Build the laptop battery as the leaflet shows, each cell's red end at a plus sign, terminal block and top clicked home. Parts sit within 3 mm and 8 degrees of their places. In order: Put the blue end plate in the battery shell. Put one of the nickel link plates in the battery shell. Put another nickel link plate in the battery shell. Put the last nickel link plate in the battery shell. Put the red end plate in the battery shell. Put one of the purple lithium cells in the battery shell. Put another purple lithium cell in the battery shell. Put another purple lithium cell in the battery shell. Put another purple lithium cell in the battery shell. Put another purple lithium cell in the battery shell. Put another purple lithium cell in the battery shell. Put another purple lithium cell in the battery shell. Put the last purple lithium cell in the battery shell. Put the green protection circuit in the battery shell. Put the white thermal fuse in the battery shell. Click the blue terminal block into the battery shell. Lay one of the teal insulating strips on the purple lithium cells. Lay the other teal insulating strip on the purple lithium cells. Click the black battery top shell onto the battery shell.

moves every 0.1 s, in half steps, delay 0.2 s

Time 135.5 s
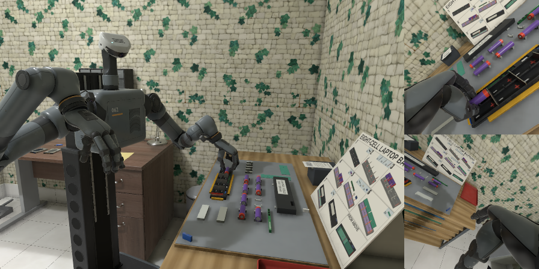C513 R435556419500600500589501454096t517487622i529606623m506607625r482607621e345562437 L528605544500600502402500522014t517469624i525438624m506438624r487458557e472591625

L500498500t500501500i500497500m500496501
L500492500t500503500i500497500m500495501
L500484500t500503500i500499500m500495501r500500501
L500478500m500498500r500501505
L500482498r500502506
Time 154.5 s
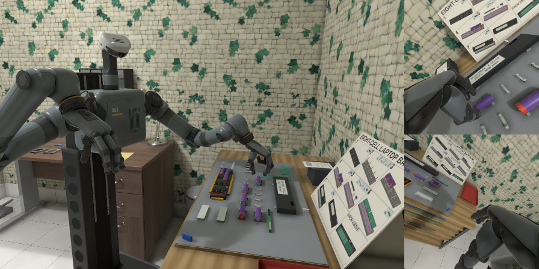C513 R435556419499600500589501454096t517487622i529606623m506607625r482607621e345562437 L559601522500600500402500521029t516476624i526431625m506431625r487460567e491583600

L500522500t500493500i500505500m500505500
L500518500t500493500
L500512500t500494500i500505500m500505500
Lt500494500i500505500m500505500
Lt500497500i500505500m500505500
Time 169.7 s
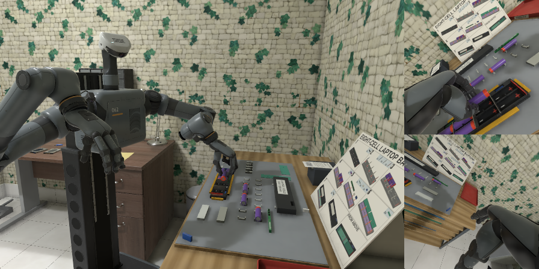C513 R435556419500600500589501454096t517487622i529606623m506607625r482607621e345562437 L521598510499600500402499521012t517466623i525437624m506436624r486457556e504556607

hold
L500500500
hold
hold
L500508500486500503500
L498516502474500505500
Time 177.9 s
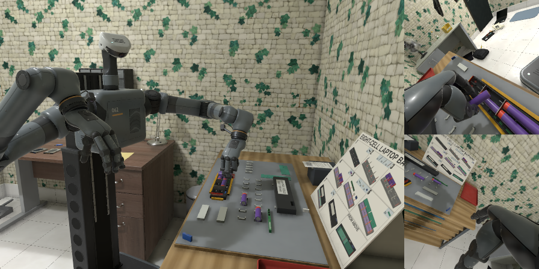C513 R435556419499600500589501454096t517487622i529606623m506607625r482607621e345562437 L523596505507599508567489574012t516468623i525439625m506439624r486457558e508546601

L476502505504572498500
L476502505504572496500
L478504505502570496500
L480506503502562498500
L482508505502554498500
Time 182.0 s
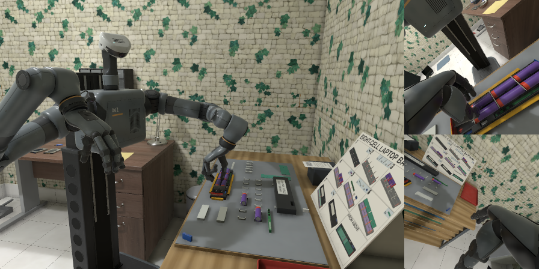C513 R435556419499600500589501454096t517487622i529606623m506607625r482607621e345562437 L514600507516599497597484480023t517473624i525433624m506433624r487460565e508546585

L502494498500494500500i500497500r500500501
L504488496500488500500
L506486492500476500500m500499500
L509488487500464502500
L513488483500452504500
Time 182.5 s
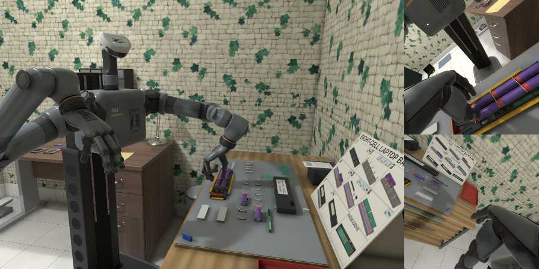C513 R435556419499600500589501454096t517487622i529606623m506607625r482607621e345562437 L514599506516599498598484487029t517476624i526431624m506431625r487460567e508546585

L515490479498444504500e502494508
L517492477498436504500e503492514
L519492475498430502500
L519492475496428502500
L519494475496428502500
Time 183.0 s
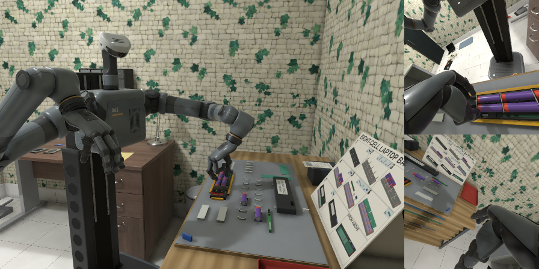C513 R435556419500600500589501454096t517487622i529606623m506607625r482607621e345562437 L518596501512599506592486538029t517476624i526431624m506430625r487460567e508545588

L519496475496428502500
L519498475496428502500e500498528
L519498475494428502500e501492524
L519498475494428500500
L519498475494428500500
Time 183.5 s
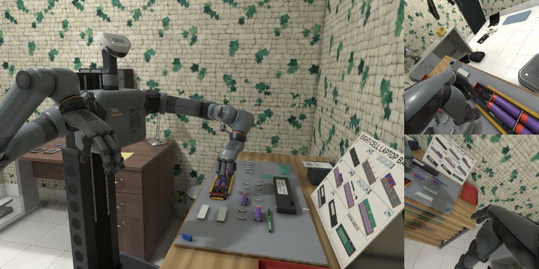C513 R435556419499600500589501454096t517487622i529606623m506607625r482607621e345562437 L523595494504599510546489588029t517476624i526430624m506430625r487460567e508544594

L517500477496426500500
L517502477496426498500
L519502475494428496500
L517502475494428496500
L515504475496428496500
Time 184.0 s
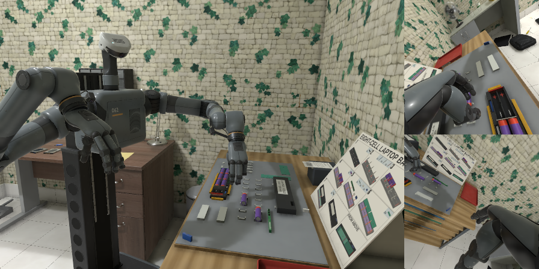C513 R435556419499600500589501454096t517487622i529606623m506607625r482607621e345562437 L529595486497600506471493596029t517476624i526430624m506430625r487460567e508545596

L517506475498428496500
L517508475498428496500
L515506475498430496500e495508442
L513508477498436494500
L511510481500446494500
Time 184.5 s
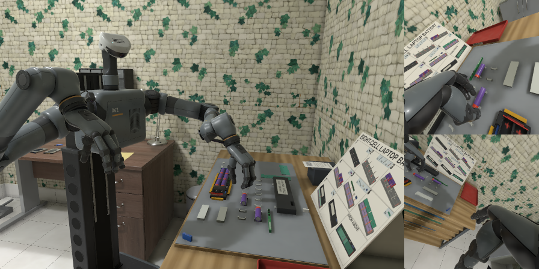C513 R435556419499600500589501454096t517487622i529606623m506607625r482607621e345562437 L533596480496600502421496561029t517476624i526430624m506430625r487460567e507549584

L509510485500456496500
L507512490500470498500
L504516494500482498500
L502512498500490498500
L500506500
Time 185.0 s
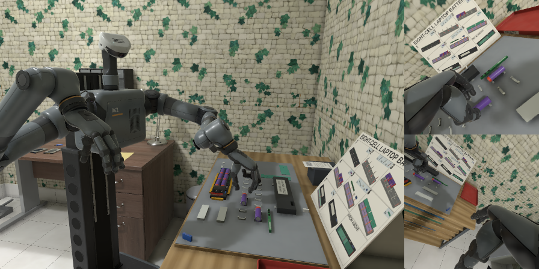C513 R435556419499600500589501454096t517487622i529606623m506607625r482607621e345562437 L536599476499600500403499524029t517476624i526430624m506430625r487460567e505551573

hold
hold
L500506500
L500512500
L500518500
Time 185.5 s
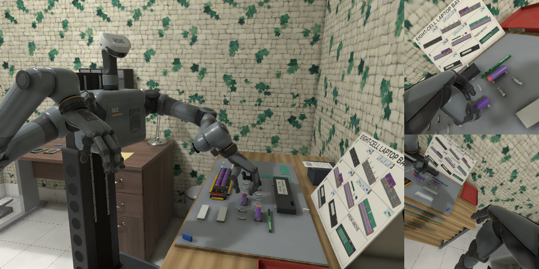C513 R435556419499600500589501454096t517487622i529606623m506607625r482607621e345562437 L536601475499600500402499521029t517476624i526430624m506430625r487460567e504552572

L500522500t500496500i500502501m500503500
L500522500t500494500i500504501m500506500
L500520500t500494500i500505500
L498514500t500495500i499507500m500506500
Lt500495500i499507500m500506500
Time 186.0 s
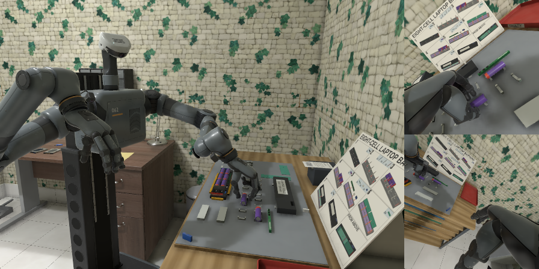C513 R435556419499600500589501454096t517487622i529606623m506607625r482607621e345562437 L536606475499600500402499521020t517471624i525434625m506435625r487460567e504555572

Lt500495500i499506500m500506500
L500500502t500498499i500502499m500502499
Lt501490497i500505498m500504497r500500499
Lt502483494i499509497m500508496r500500497
L500500500t503478492i499511496m500510495
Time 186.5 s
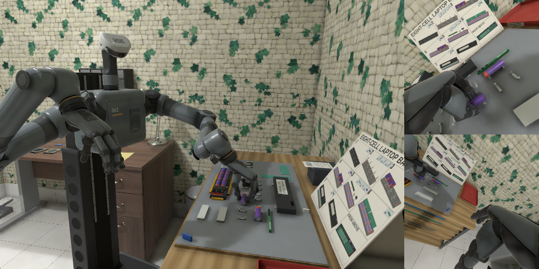C513 R435556419499600500589501454096t517487622i529606623m506607625r482607621e345562437 L536607475499600500402499521014t517469624i525438625m506438625r487460566e504555572

Lr500500497
L500498500i499512496m500511496r500500497
L500488500r500500497
L500476500502502500500t502480493r500500497e504484500
L498468502502508500500e508476504
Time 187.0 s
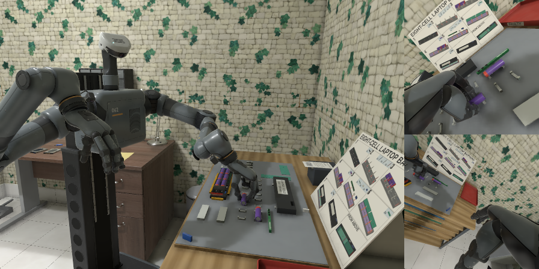C513 R435556419499600500589501454096t517487622i529606623m506607625r482607621e345562437 L536605475499600500402499521012t517468623i525439625m506439625r487460561e504555572

L496466504500514500500m500510495r500500497
L494472506500530500500
L490482509500544500500
L489488511500556502500r500499498
L487490513500566502500
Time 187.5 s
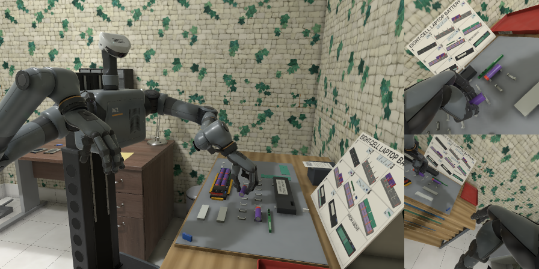C513 R435556419500600501589501454096t517487622i529606623m506607625r482607621e345562437 L534599477500600501409499542012t517468623i525439625m506439625r487460558e506550579

L487492513498570500500e509484552
L485494513498572500500r500498499
L485494513500572502500
L485496515500574502500
L485496513500574502500
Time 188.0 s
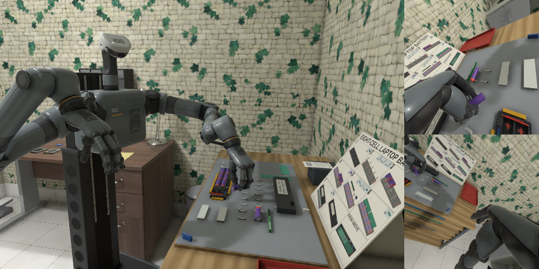C513 R435556419500600500589501454096t517487622i529606623m506607625r482607621e345562437 L530597480500600501454499589012t517468623i525439625m506439625r486457556e508546592

L485498513500574502500
L485496513500574502500
L485498513500574502500
L483498513500574502500
L483500513500574502500
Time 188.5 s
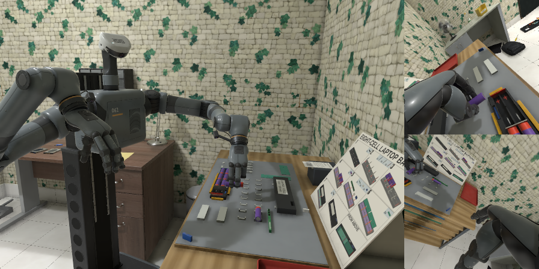C513 R435556419500600500589501454096t517487622i529606623m506607625r482607621e345562437 L526596484500600501530499595012t517468623i525439625m506439625r486457556e508545591

L483502513500574502500
L483502513500574502500
L483502513502574500500e493494438
L485500513502574500500e490486434
L483502513502574500500
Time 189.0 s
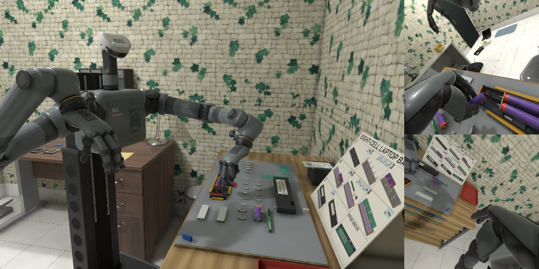C513 R435556419499600500589501454096t517487622i529606623m506607625r482607621e345562437 L522596488500600500585500553012t517468623i525439625m506439625r486457556e507546579

L483504513502570500500
L487504511502562502500
L489506511502556502500
L488506509502548500500
L490508507502538498500
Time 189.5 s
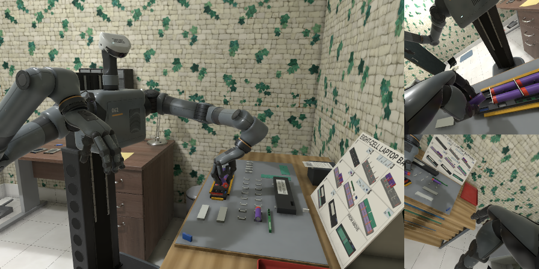C513 R435556419499600500589501454096t517487622i529606623m506607625r482607621e345562437 L518598491499600499600501496012t517468623i525439625m506439625r486457556e503545564

L492510506502526500500
L496510504502516500500
L498508502
hold
hold
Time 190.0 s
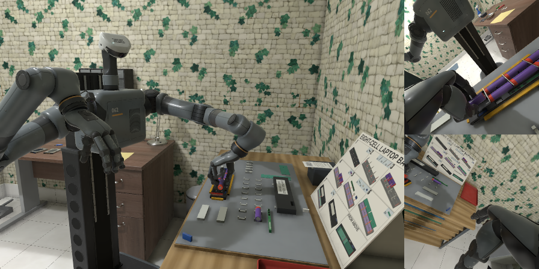C513 R435556419499600500589501454096t517487622i529606623m506607625r482607621e345562437 L517600492499600500598501478012t517468623i525439625m506439625r486457556e501546560

L500500500
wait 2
L500506500488500503500e507502526
L500510502476500503500
L500512504482500503500
L500510504
